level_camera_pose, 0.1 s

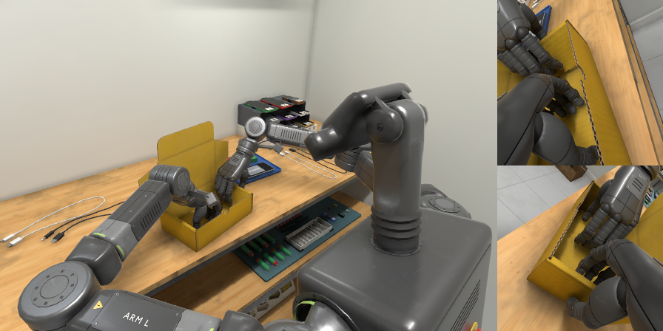R -30 531 783, -4 100 -4, -63 -5 -78, 28, tips 15 30 123, 21 73 125, 4 73 125, -13 71 121, -27 71 110. L -103 547 660, -1 100 -1, -51 -1 -86, 55, tips 15 -12 125, 21 -84 125, 4 -80 125, -13 -83 121, -27 -85 109. Base. Camera 1384, 1 47 88, 100 -3 0
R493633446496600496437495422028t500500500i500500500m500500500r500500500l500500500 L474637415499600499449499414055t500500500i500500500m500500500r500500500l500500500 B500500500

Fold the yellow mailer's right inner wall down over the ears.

R493633447493600493437490423019t500506499i500496500m500495499l500499500 L474640414498600496449496414056t500501499i500509500m499492502l500499500
